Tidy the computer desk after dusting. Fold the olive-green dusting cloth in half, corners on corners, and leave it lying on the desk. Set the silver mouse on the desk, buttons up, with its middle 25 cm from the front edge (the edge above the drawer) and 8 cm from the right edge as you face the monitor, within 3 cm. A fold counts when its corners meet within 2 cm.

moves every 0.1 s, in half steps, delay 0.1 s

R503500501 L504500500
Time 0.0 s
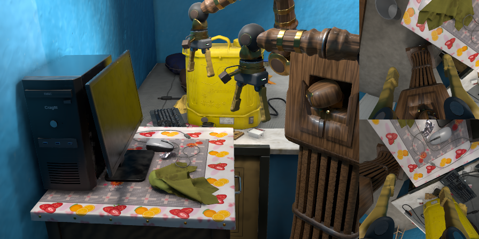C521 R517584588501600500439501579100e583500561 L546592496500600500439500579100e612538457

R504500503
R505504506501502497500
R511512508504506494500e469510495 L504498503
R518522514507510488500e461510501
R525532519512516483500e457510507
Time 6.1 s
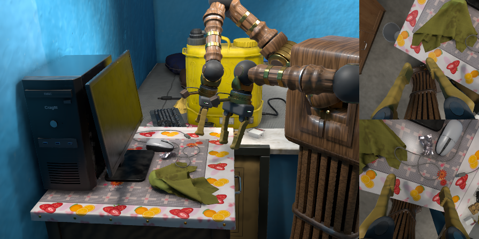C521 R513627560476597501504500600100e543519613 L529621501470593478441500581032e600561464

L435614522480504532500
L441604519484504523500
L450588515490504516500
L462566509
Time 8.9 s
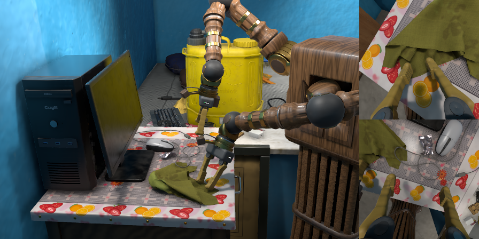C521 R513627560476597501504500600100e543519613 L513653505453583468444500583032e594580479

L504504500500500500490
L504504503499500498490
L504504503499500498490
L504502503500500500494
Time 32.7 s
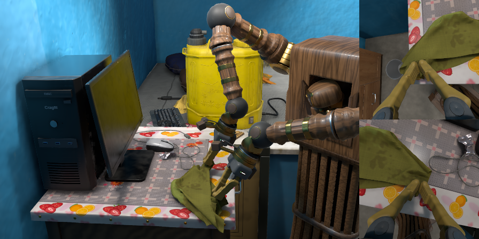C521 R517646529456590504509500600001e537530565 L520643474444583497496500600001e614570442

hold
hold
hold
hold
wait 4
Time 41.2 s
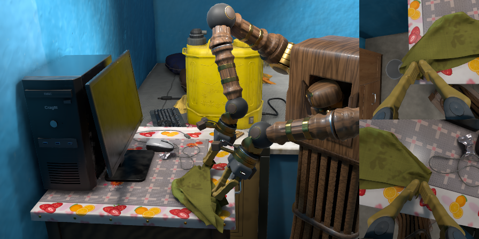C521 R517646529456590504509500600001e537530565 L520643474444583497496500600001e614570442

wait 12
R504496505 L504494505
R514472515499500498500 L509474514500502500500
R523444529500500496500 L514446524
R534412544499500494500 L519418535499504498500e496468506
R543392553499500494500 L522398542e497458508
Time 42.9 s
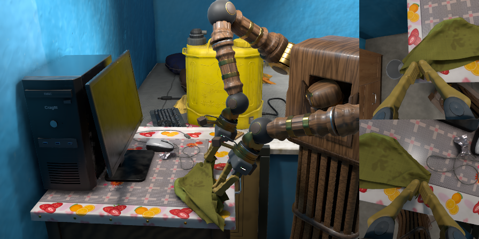C521 R519641531457590504509500600001e538527568 L521639476444583498497500600001e615568442

R547380557499498494500 L522388547501504497500e500452509
R548376559499498494500 L525384548501504497500e501448511
R552378557501498493500 L529384546e504448509
R556382553 L534386539
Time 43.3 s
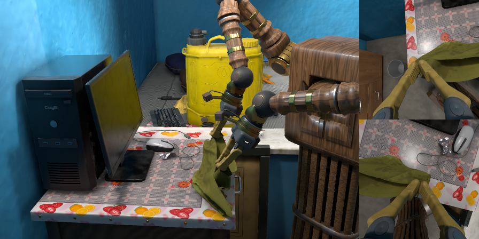C521 R525623539460592503508501600001e546513584 L524622483445583499498500600001e616558442

R565392542502500495500e546466587 L545396525500502500500
R572402530e540478570 L558404510
R578412520e521494559 L570412498500502504500
R582418514e501508548 L577418490
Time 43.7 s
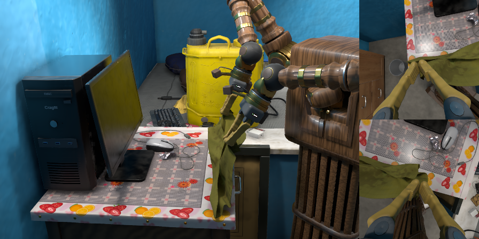C521 R536605546462593503508500600001e558504604 L532604486444583500499500600001e622546441

R580422510e482518537 L578424487500500504500
R577428508e473522526 L574430487500500504500
R563440507e472520511 L561442489
R547454506e475516499 L547456491
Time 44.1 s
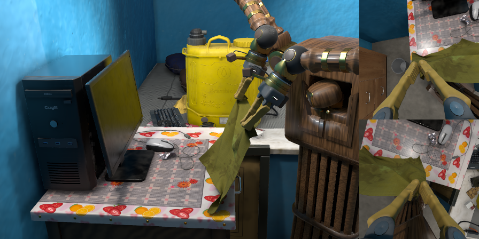C521 R547594547462592503508500600001e559506612 L542594484442581500500500600001e631541437

R530472503e477510489 L529474495
L515486499500500500500
hold
R505496502
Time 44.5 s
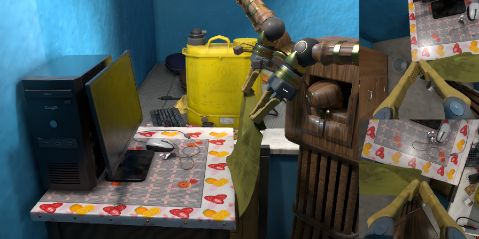C521 R551590547462593503508500600001e558507614 L546589483442581500500500600001e636539434

hold
hold
hold
hold
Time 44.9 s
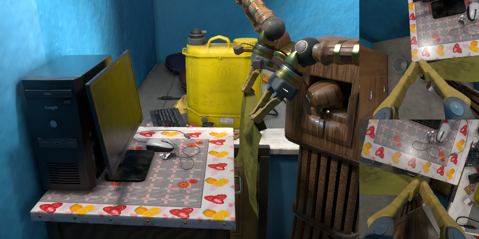C521 R551590547463593503508500600001e558507614 L546589483442581500500500600001e636539434

R504496498
hold
hold
hold
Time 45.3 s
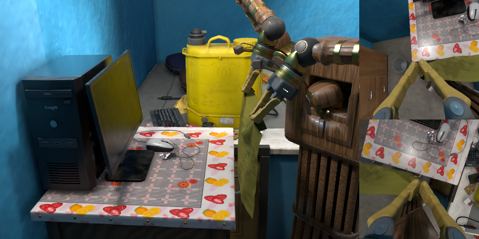C521 R551590547463593503508500600001e558507614 L546589483442581500500500600001e636539434

hold
hold
hold
hold
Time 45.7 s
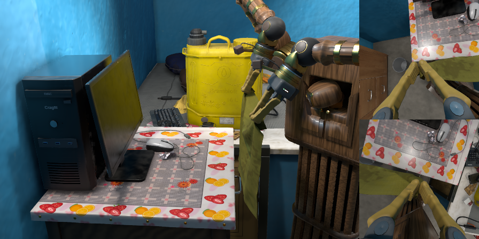C521 R551590547463593503508500600001e558507614 L546589483442581500500500600001e636539434

hold
hold
hold
hold
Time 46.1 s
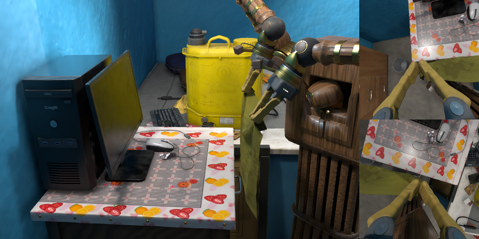C521 R551590547463593503508500600001e558507614 L546589483442581500500500600001e636539434

hold
hold
hold
hold
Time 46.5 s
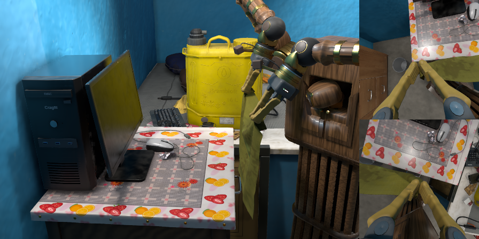C521 R551590547463593503508500600001e558507614 L546589483442581500500500600001e636539434

hold
hold
hold
hold
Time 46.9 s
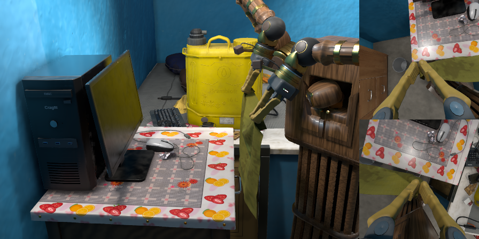C521 R551590547463593503508500600001e558507614 L546589483442581500500500600001e636539434

hold
hold
hold
hold
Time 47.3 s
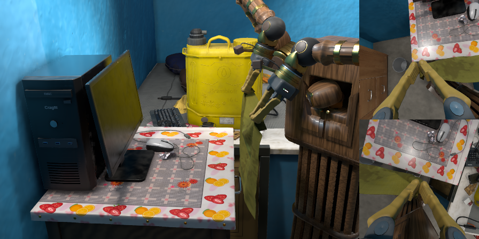C521 R551590547463593503508500600001e558507614 L546589483442581500500500600001e636539434

hold
hold
hold
hold
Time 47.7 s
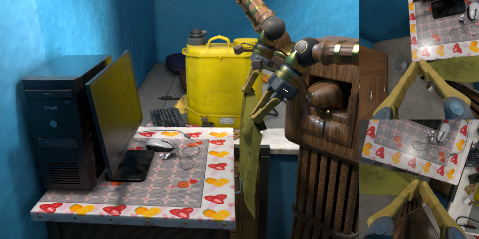C521 R551590547463593503508500600001e558507614 L546589483442581500500500600001e636539434

hold
hold
hold
hold
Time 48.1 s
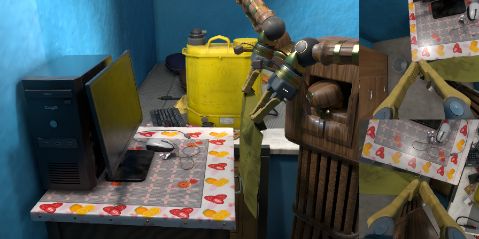C521 R551590547463593503508500600001e558507614 L546589483442581500500500600001e636539434

hold
hold
hold
hold
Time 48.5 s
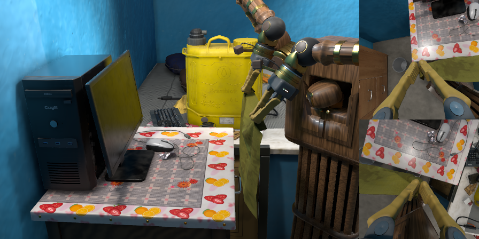C521 R551590547463593503508500600001e558507614 L546589483442581500500500600001e636539434

hold
hold
hold
hold
hold
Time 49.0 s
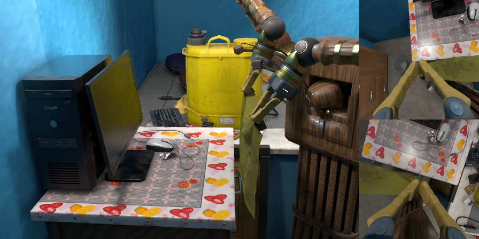C521 R551590547463593503508500600001e558507614 L546589483442581500500500600001e636539434

hold
hold
hold
hold
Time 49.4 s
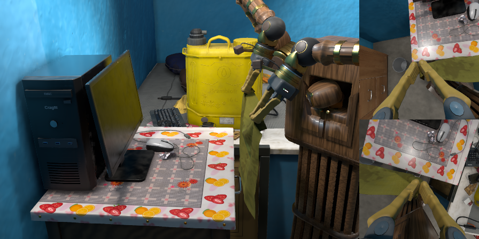C521 R551590547463593503508500600001e558507614 L546589483442581500500500600001e636539434

hold
hold
hold
hold
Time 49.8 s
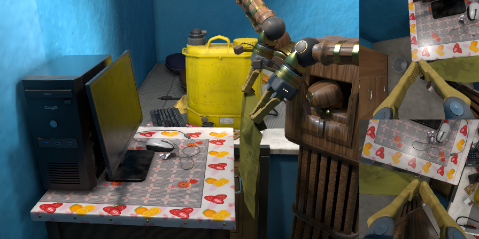C521 R551590547463593503508500600001e558507614 L546589483442581500500500600001e636539434

hold
hold
hold
hold
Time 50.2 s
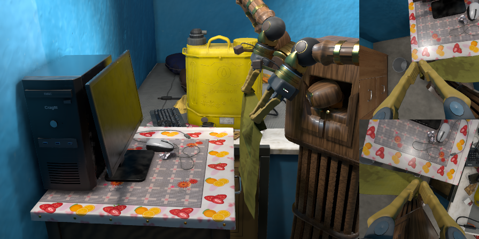C521 R551590547463593503508500600001e558507614 L546589483442581500500500600001e636539434

hold
hold
hold
hold
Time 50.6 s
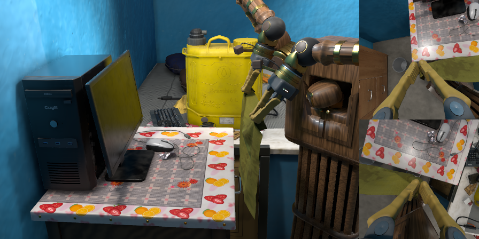C521 R551590547463593503508500600001e558507614 L546589483442581500500500600001e636539434

hold
hold
hold
hold
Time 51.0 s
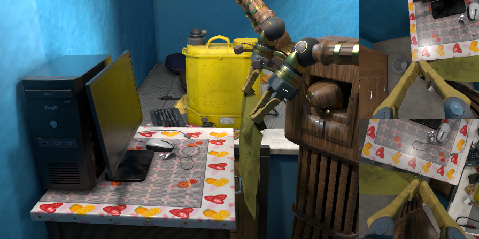C521 R551590547463593503508500600001e558507614 L546589483442581500500500600001e636539434

hold
hold
hold
hold
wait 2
